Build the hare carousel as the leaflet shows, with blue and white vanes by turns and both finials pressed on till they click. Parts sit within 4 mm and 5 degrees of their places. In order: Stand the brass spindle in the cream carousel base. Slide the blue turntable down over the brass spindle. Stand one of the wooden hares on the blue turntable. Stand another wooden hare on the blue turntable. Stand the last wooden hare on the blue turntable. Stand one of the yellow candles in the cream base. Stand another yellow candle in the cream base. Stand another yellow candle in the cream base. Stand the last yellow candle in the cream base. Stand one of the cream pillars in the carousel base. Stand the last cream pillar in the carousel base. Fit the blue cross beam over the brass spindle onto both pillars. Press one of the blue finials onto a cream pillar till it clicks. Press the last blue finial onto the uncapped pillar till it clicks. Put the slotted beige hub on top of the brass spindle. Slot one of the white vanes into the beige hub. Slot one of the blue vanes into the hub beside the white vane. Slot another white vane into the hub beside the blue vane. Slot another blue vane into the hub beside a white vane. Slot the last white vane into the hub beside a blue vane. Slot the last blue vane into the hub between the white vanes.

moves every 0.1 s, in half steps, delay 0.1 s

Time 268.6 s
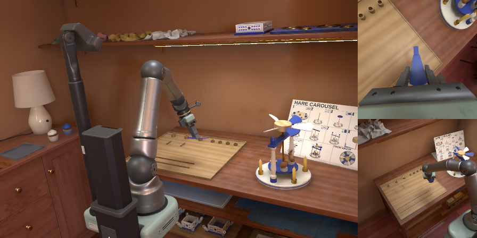C518 R509657653534593487529476408039e466557587

R589464452489522500500
R592464452489522500500e537506493
R590464453489522500500
R590464453489522500500
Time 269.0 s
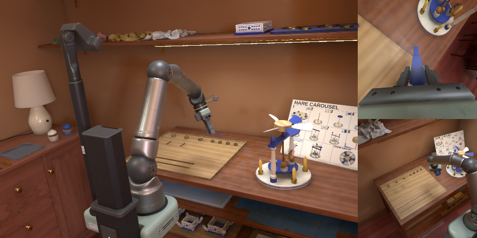C518 R529649643530592473514468406039e473558585

R590464453489522500500
R590464453490522499500
R589464452490522499500
R588464453489522500500
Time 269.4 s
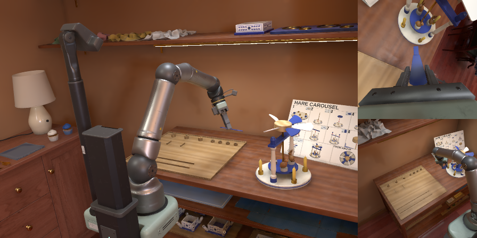C518 R549641632524589462498461408039e481562587

R589464455489522500500
R588464456490520499500
R577470459492518500500
R561476467492516500500
